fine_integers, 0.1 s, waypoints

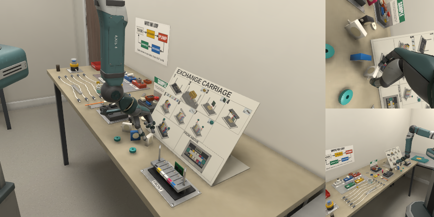R 347 -407 42, -17 -44 -88, 93 -37 0, 30, tips 15 16 124, 15 77 125, 6 44 74. Base. Camera -479 -528 541, 90 8 -42, 12 -99 7
34741,-40741,4214,23241,15794,-5798,2962,1534,1586,12429,1501,7733,12509,638,4363,7401,0,0,0

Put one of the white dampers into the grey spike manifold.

34652,-40703,3604,23391,15707,-5721,2420,1534,1986,12429,1500,7350,12509,640,4377,7383,33,0,-7
